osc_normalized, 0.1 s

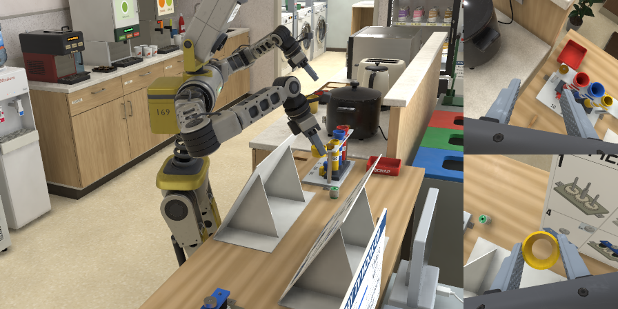R 435 -307 278, 45 12 -88, 25 -97 0, 43. L 452 303 347, 64 4 -77, 6 -100 0, 53. Base. Camera 334 -1671 804, -10 92 -37, 99 10 -4

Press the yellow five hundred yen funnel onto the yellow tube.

[0.066, 0.154, 0.003, 0.004, 0.001, 0.042, 0.39, 0.000, 0.000, 0.000, 0.000, 0.000, 0.000, 0.03, 0.000, 0.000, 0.000]
